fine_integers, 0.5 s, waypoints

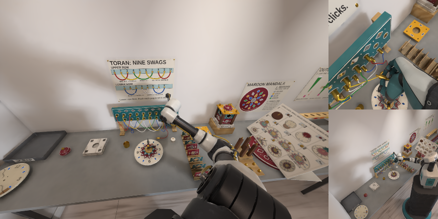R 482 -464 197, 61 38 -69, -19 -78 -60, 2, tips 17 34 106, 18 57 108, 7 45 63, -10 42 56, -22 42 51. Base. Head -45 35. Camera 56 -68 717, 58 -58 -58, -71 -71 0
48162,-46388,19718,-24164,5173,-7616,190,1748,3415,10589,1838,5722,10812,656,4489,6338,-1008,4241,5625,-2183,4196,5117,0,0,0,-7843,6101

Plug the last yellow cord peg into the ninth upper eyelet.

47236,-53458,20877,-22941,10154,-8061,0,1776,3816,10392,1928,5203,10562,606,4491,6348,-1030,4201,5676,-2130,4155,5137,1,-4,0,-7840,6102
